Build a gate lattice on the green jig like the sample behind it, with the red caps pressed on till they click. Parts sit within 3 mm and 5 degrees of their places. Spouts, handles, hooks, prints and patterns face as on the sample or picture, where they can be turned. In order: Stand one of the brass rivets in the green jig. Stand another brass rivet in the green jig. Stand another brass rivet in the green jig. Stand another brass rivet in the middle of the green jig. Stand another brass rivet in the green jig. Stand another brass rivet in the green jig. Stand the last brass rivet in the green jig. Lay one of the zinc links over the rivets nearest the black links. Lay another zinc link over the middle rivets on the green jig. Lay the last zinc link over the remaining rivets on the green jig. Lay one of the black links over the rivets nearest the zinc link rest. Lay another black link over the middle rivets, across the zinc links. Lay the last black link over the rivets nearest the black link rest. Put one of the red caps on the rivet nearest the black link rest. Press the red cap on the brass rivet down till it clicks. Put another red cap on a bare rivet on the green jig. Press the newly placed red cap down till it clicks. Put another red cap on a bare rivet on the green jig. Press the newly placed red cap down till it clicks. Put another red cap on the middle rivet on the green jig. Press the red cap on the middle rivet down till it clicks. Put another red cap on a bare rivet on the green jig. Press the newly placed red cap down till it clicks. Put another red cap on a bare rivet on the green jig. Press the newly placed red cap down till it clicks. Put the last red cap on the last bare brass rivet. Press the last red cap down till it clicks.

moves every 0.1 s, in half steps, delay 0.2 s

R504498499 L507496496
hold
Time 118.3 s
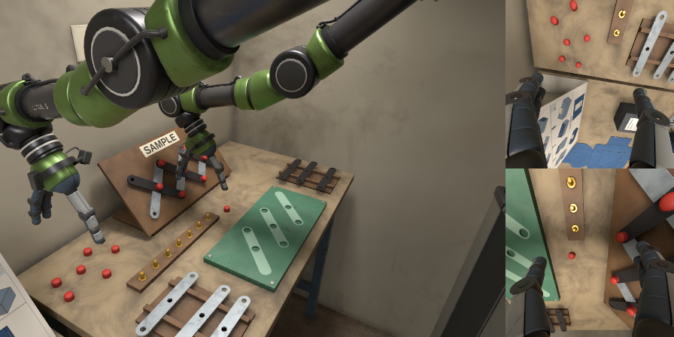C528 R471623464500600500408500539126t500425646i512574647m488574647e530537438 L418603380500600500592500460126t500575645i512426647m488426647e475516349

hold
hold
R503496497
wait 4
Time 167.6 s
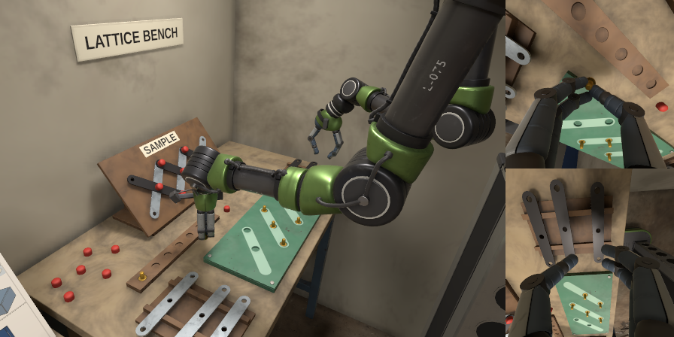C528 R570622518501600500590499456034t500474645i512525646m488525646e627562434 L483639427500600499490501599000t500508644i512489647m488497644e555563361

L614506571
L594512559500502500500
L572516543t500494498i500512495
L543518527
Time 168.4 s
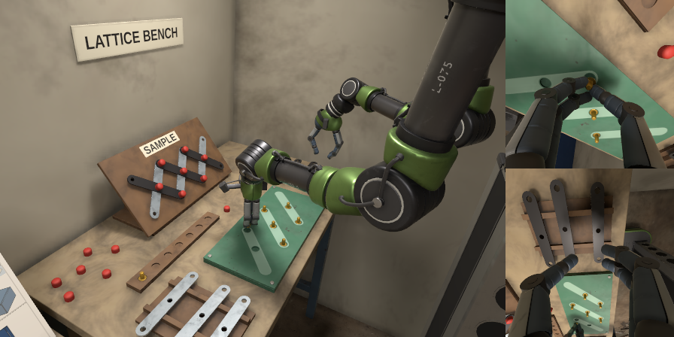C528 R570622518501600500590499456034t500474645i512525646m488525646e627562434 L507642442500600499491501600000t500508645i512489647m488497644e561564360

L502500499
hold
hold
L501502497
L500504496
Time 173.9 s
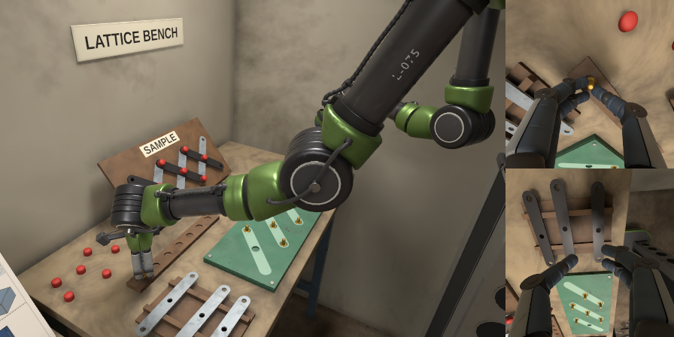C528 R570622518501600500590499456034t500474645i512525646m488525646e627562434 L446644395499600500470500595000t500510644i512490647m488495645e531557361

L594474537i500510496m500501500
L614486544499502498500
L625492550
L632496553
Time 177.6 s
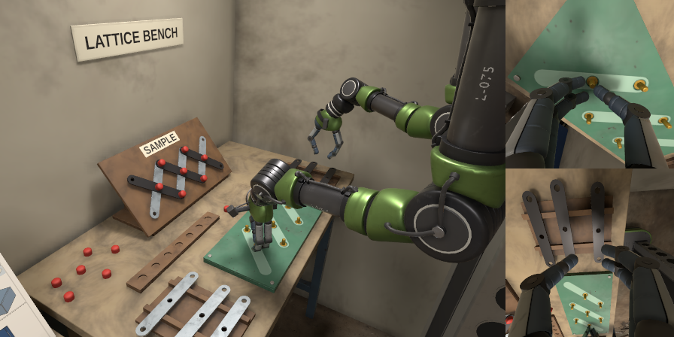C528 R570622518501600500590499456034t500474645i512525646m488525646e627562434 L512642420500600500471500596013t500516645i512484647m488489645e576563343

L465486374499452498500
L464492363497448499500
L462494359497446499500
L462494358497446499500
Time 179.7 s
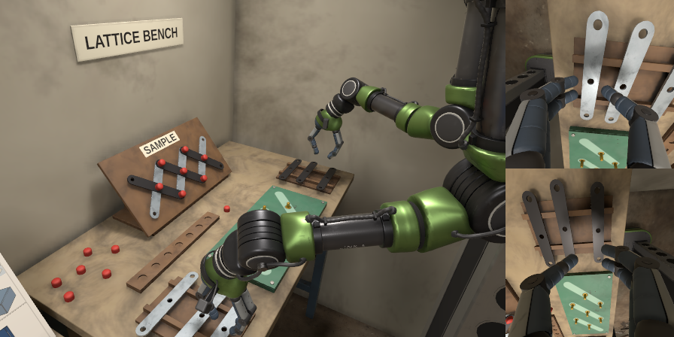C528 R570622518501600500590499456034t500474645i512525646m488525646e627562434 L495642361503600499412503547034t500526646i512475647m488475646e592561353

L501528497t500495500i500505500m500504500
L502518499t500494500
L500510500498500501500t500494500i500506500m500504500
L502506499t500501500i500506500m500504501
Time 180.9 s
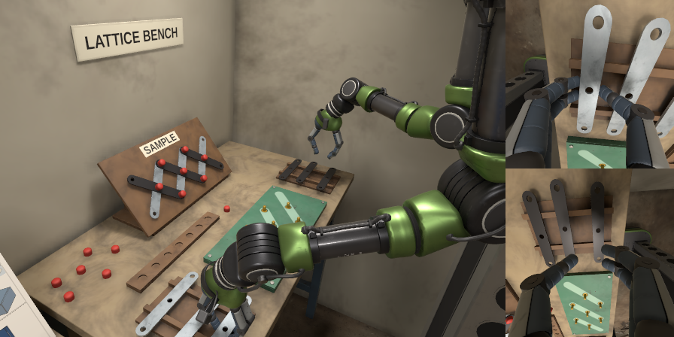C528 R570622518501600500590499456034t500474645i512525646m488525646e627562434 L495646360503600498412503547024t500520645i512480647m488479646e591561353

L518458543500526500500
L529468573502544499500
L538478598502558499500
L545488616502570499500
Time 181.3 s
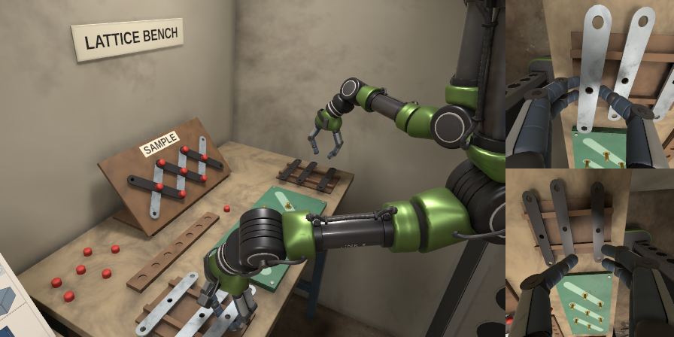C528 R570622518501600500590499456034t500474645i512525646m488525646e627562434 L497640366503600497418504557024t500520645i512480647m488479646e593560351

L551494627500578500500
L553498632500582500500
L554498634502582499500
L553498635502582499500
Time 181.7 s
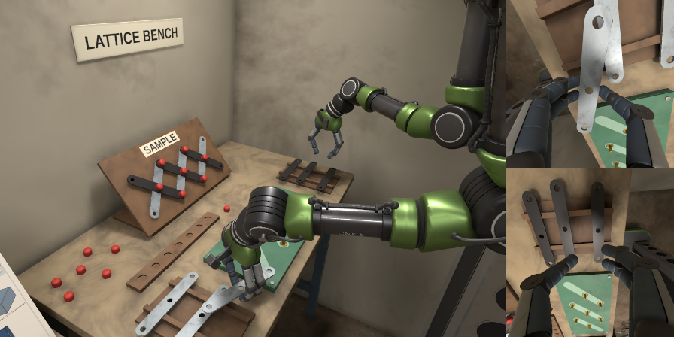C528 R570622518501600500590499456034t500474645i512525646m488525646e627562434 L504639384501600496445504584024t500520645i512480647m488479646e592560344

L553498635502582499500
L554500637502582499500
L554500637504582498500
L554498637504582498500
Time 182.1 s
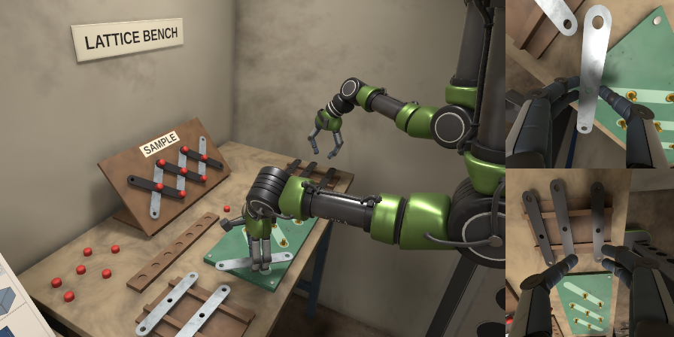C528 R570622518501600500590499456034t500474645i512525646m488525646e627562434 L512639405500600495486505599024t500520645i512480647m488479646e583562341

L554498637504582498500
L554498637502582499500
L554498637502584499500
L554496637502584499500
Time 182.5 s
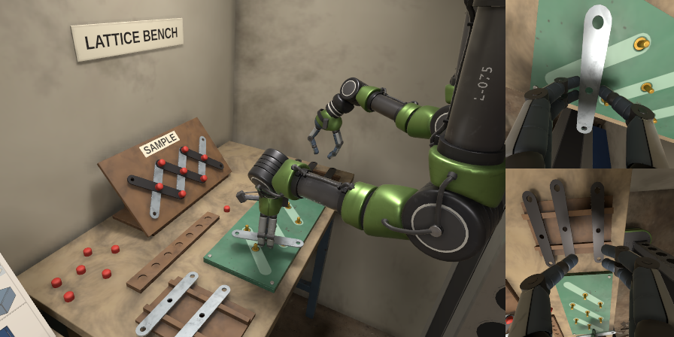C528 R570622518501600500590499456034t500474645i512525646m488525646e627562434 L520639426498600496529504595024t500520645i512480647m488479646e571564348

L554496637502584499500
L554496637501582497500
L553498635501580497500
L549498628501578497500
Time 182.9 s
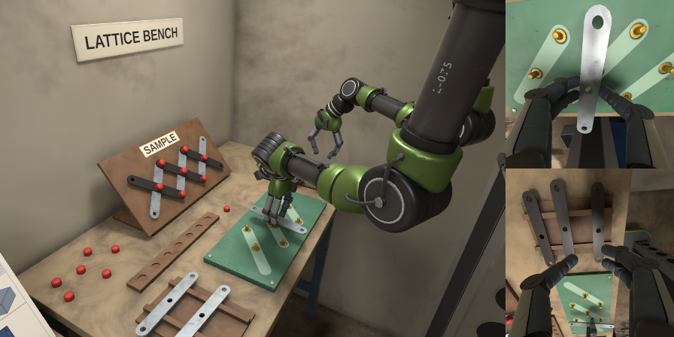C528 R570622518501600500590499456034t500474645i512525646m488525646e627562434 L528639448497600497568505573024t500520645i512480647m488479646e560563364

L546502618502572499500
L538506595502558499500
L531510572502544499500
L520512542502528499500
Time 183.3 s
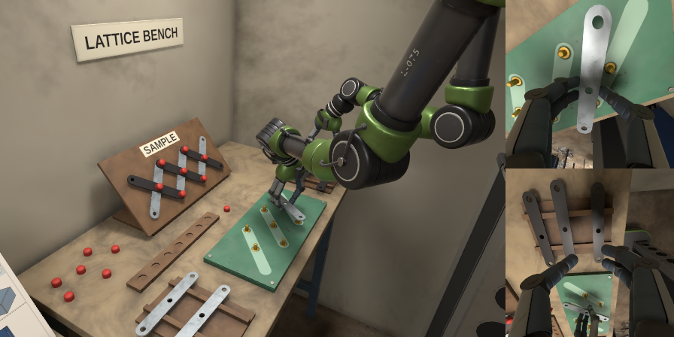C528 R570622518501600500590499456034t500474645i512525646m488525646e627562434 L535640467496600498591504542024t500520645i512480647m488479646e553558384

L510512519t500493498i500508497m500507497
hold
hold
hold
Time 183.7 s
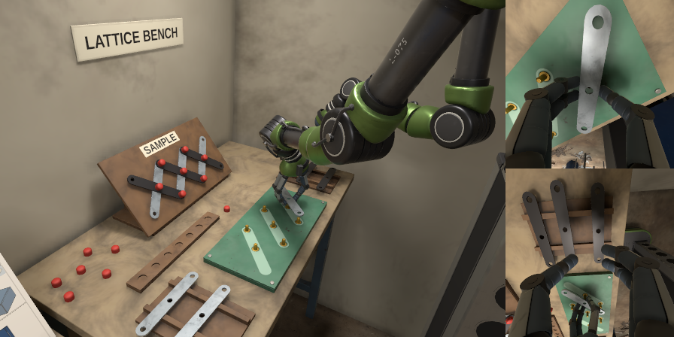C528 R570622518501600500590499456034t500474645i512525646m488525646e627562434 L538642472496600499595504530024t500520645i512480647m488479646e552554392

hold
hold
hold
hold
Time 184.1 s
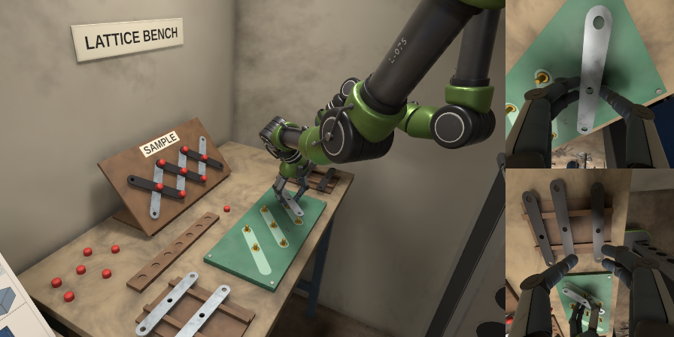C528 R570622518501600500590499456034t500474645i512525646m488525646e627562434 L538643473496600499595504530024t500520645i512480646m488480646e552554392

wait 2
L498500496
L498502496503498501500
L498506496
L501510497503498501500
L501514497503498501500
L501518497
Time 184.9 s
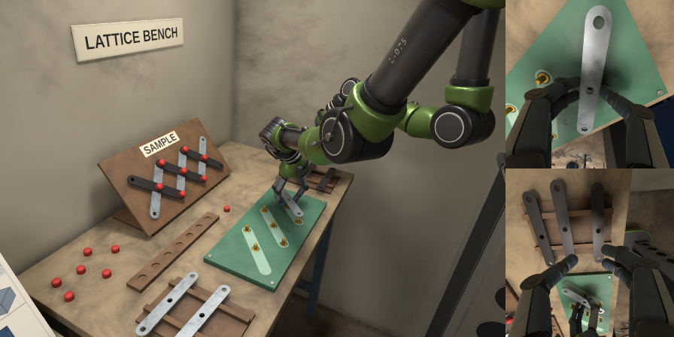C528 R570622518501600500590499456034t500474645i512525646m488525646e627562434 L537643472496600500595504531024t500520645i512480646m488480646e551554392

L501516497
L500512500
L501508497
hold
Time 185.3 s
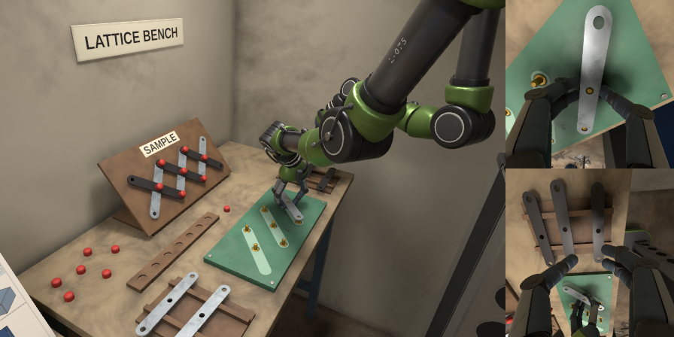C528 R570622518501600500590499456034t500474645i512525646m488525646e627562434 L537646472496600501595504532024t500520645i512480646m488480646e551554393

L501504497
hold
hold
L501500497t500496499i500504499m500503499
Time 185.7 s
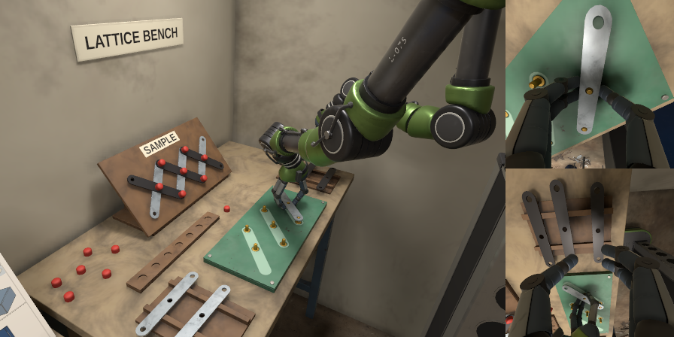C528 R570622518501600500590499456034t500474645i512525646m488525646e627562434 L537646472496600501595503531024t500520645i512480646m488479646e551554393

L500496496t500501500i500501500m500501500
Lt500502500i500499500m500499500
L501496497t500503500i500497500m500497500
L501490497t500503500i500496500m500496500
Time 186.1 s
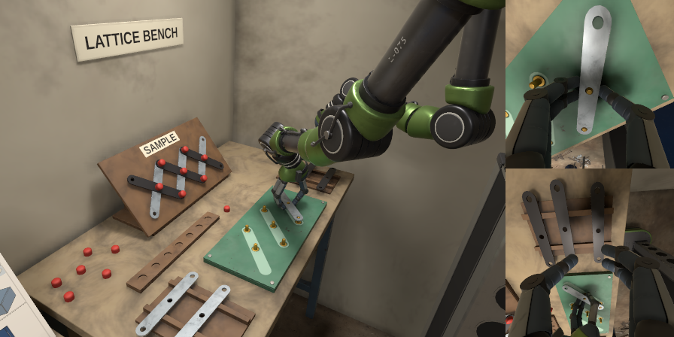C528 R570622518501600500590499456034t500474645i512525646m488525646e627562434 L537646472496600501595503532026t500521645i512479647m488478646e551554393

L500482496500498500500t500503500m500498500
L493472483500492500500t500503500
L484464465500480500500
L469466437500462500500m500500501
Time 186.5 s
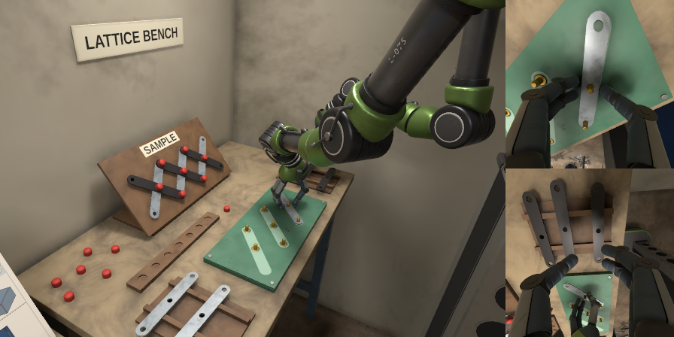C528 R570622518501600500590499456034t500474645i512525646m488525646e627562434 L537645472496600501595503532032t500525645i512475647m488476646e552555391

L455472410500446500500
L444482385500432500500
L437488371500422500500
L433492363500416500500
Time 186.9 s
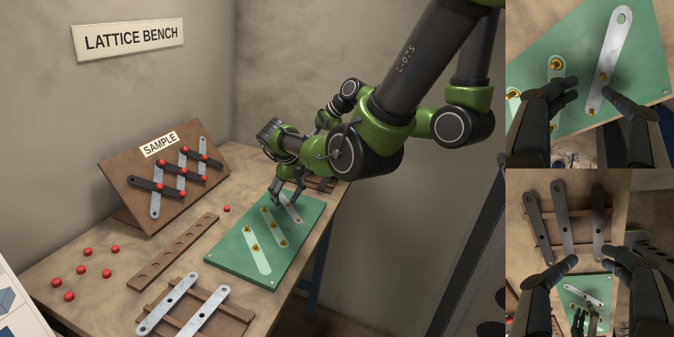C528 R570622518501600500590499456034t500474645i512525646m488525646e627562434 L532640463496600500586503550034t500526645i512475647m488475647e555560376

L430494363500414500500
L430496363500412500500
L430498363499412498500
L432498362499412498500
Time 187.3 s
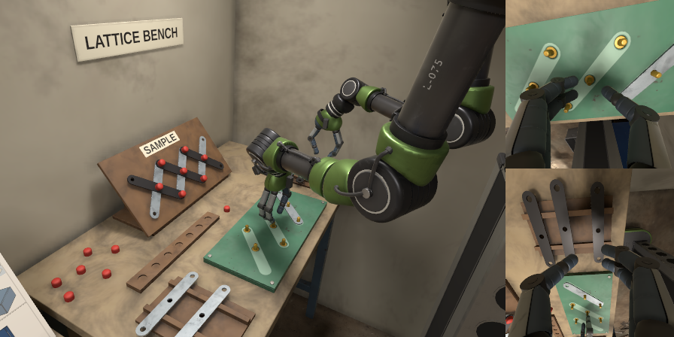C528 R570622518501600500590499456034t500474645i512525646m488525646e627562434 L521639442497600499556503582034t500526645i512475647m488475647e563564358

L431498360498414501500
L429496361498414501500
L429496361498414501500
L429498361498414501500
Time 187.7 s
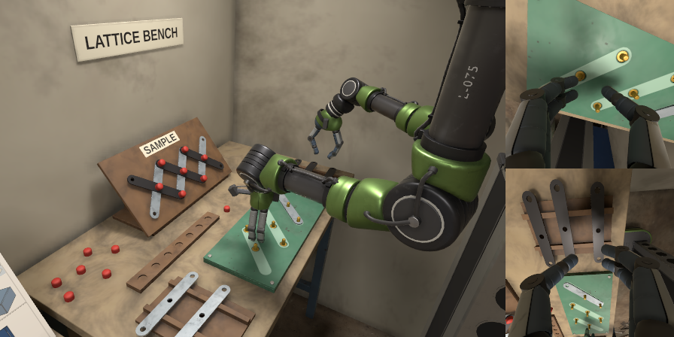C528 R570622518501600500590499456034t500474645i512525646m488525646e627562434 L510638421499600498513502599034t500526645i512475647m488475647e573564348

L429498361498412501500
L429498361497412499500
L429498361497412499500
L429500364497414499500
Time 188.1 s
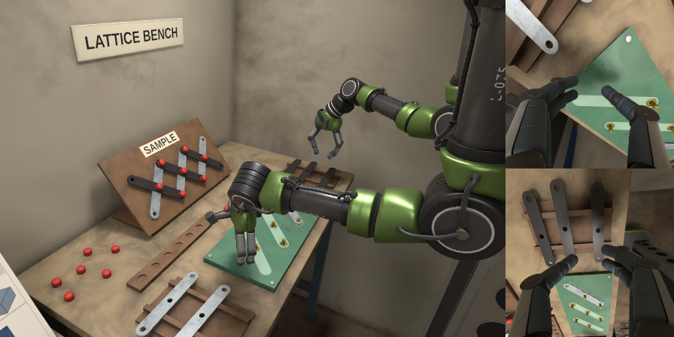C528 R570622518501600500590499456034t500474645i512525646m488525646e627562434 L499638400501600498467502594034t500526645i512475647m488475647e581563347

L431502369496418500500
L440508385496430502500
L451512406496444502500
L467514436498462501500
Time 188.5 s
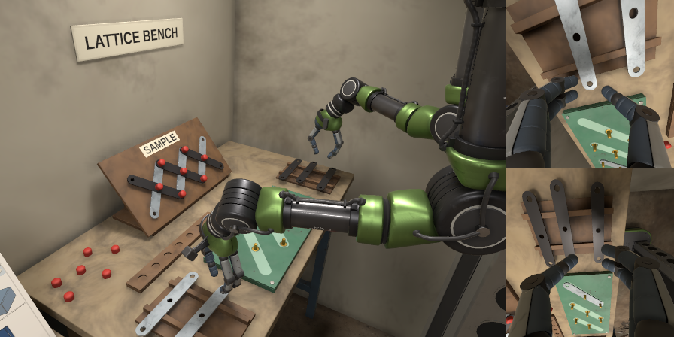C528 R570622518501600500590499456034t500474645i512525646m488525646e627562434 L489638379503600498428503570034t500526645i512475647m488475647e582563350

L481514463498478501500
L492510481
L498506492498496501500
hold
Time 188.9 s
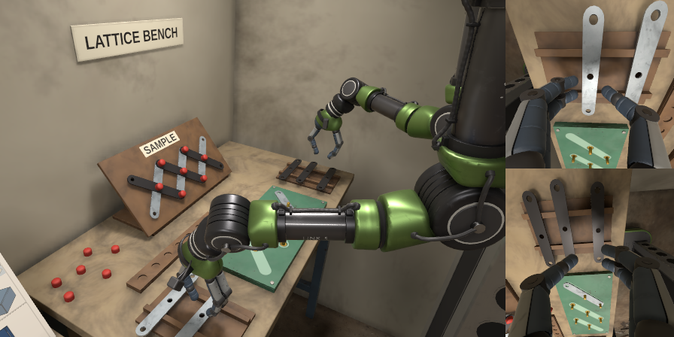C528 R570622518501600500590499456034t500474645i512525646m488525646e627562434 L483640369503600499415503553034t500526645i512475647m488475647e580563352

hold
hold
hold
hold
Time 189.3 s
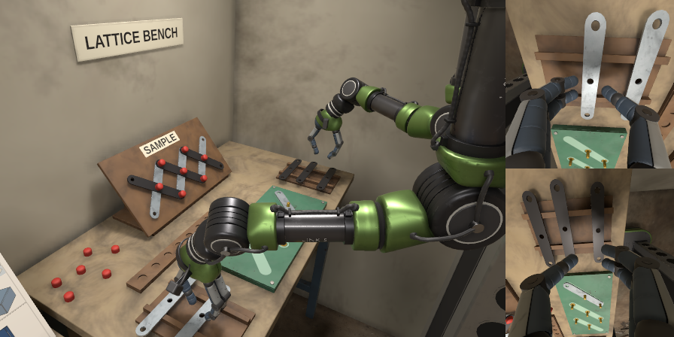C528 R570622518501600500590499456034t500474645i512525646m488525646e627562434 L483641368503600498415504552034t500526645i512475647m488475647e580563352

L503500501
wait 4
L502504499
L501512497500498500500
L501524497
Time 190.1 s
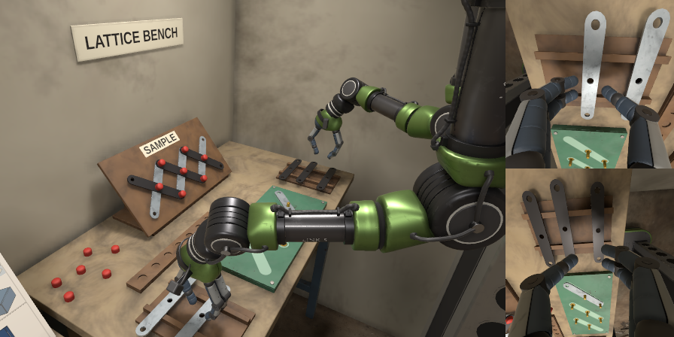C528 R570622518501600500590499456034t500474645i512525646m488525646e627562434 L483641368503600498415504552034t500526645i512475647m488475647e580563352

L501532497500496500500
L503532496
L501526497t500497501i500505500m500505500
L503518496t500496501m500506500
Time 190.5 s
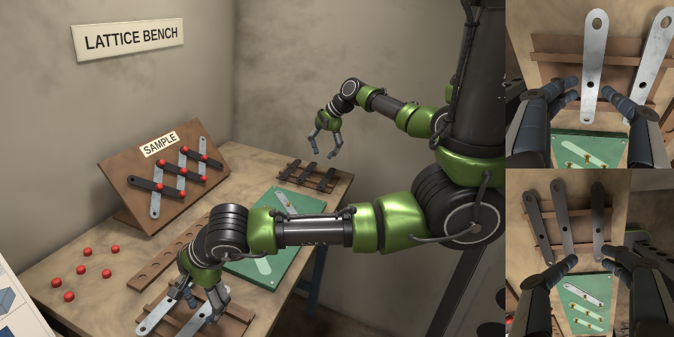C528 R570622518501600500590499456034t500474645i512525646m488525646e627562434 L483645368503600498414504551034t500526645i512475647m488475647e579563352

Lt500495500i500505500m500506500
L502506499t500494500i500506500m500506500
L502502499t500499500i500505500m500501500
Lt500498499i500501499m500502499
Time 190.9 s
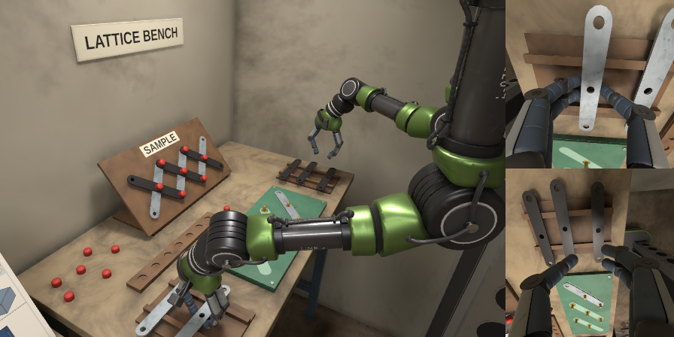C528 R570622518501600500590499456034t500474645i512525646m488525646e627562434 L483647368503600498414504551025t500522646i512480647m488480647e578563352

L502500499t500494498i500503498m500505498
L502496499t500490497i500506498m500508498
L502488499t500490497i500507498m500508498
L503474501
L504460507500504500500m500508497
L513456520500516500500
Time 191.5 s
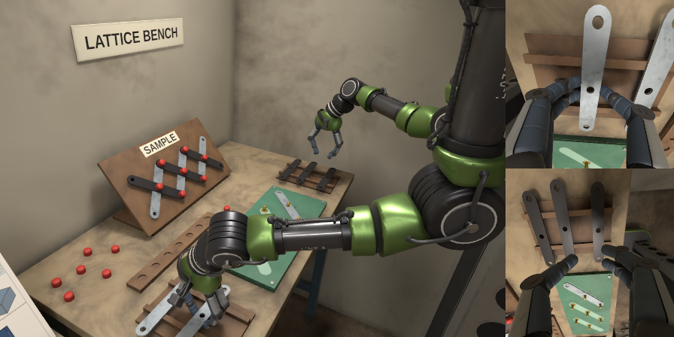C528 R570622518501600500590499456034t500474645i512525646m488525646e627562434 L483647368503600498414504551024t500522646i512481647m488481647e579563352

L521456536502530499500
L532468558502550499500
L543480577502566499500
L550490591500578500500
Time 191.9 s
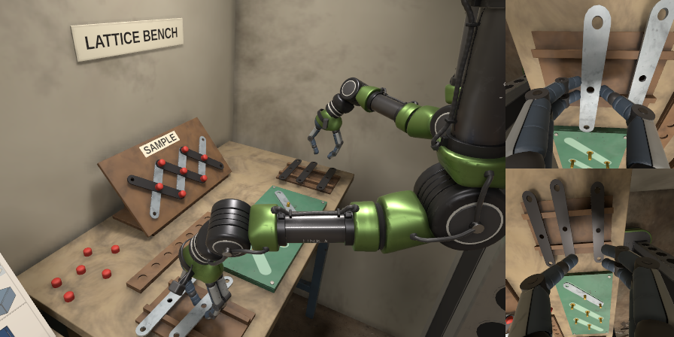C528 R570622518501600500590499456034t500474645i512525646m488525646e627562434 L485641371503600498419504558024t500522646i512481647m488481647e581563351

L554494598501584502500
L556496602503586501500
L557498604502586499500
L555498605502588499500
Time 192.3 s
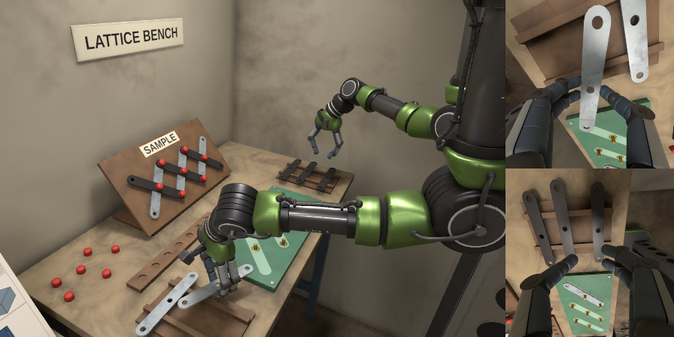C528 R570622518501600500590499456034t500474645i512525646m488525646e627562434 L492639385502600496449504586024t500522646i512481647m488481647e581563349

L555498605502588499500
L557498604502588499500
L557498604502588499500
L556498604502588499500
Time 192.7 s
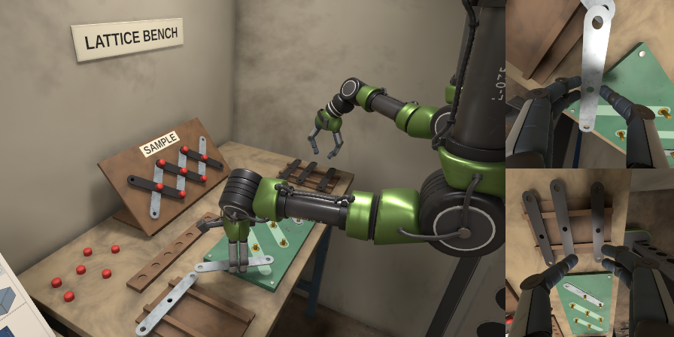C528 R570622518501600500590499456034t500474645i512525646m488525646e627562434 L500639401500600495493504600024t500522646i512481647m488481647e576563348

L556498604502588499500
L556498604502588499500
L556498604502588499500
L556498604501588497500
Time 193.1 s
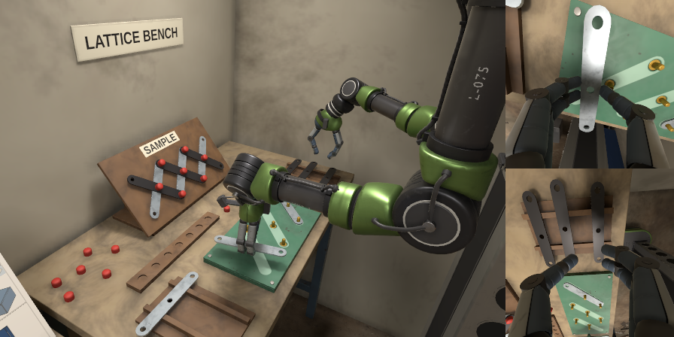C528 R570622518501600500590499456034t500474645i512525646m488525646e627562434 L509639418498600496539505592024t500522646i512481647m488481647e568564352

L557498604501586497500
L555500600501584497500
L551502593502578499500
L543508577502564499500
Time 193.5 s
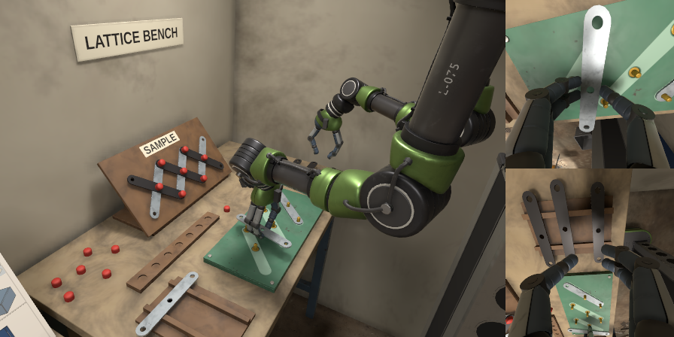C528 R570622518501600500590499456034t500474645i512525646m488525646e627562434 L517639434497600497576504564024t500522646i512481647m488481647e560563362

L532512558502550499500
L520514535
L511512517502518499500
hold
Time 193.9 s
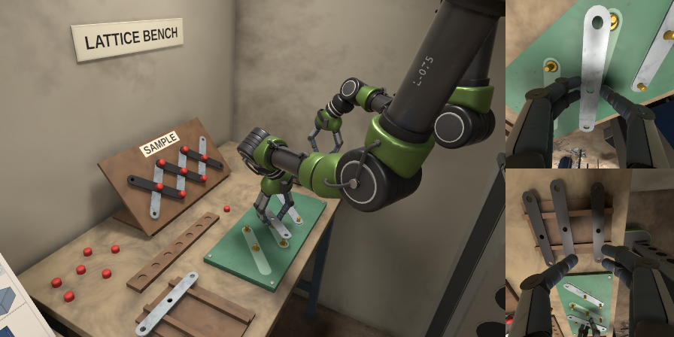C528 R570622518501600500590499456034t500474645i512525646m488525646e627562434 L524641446496600498594504535024t500522646i512481647m488481647e555561371

hold
L502500499500500500500
hold
hold
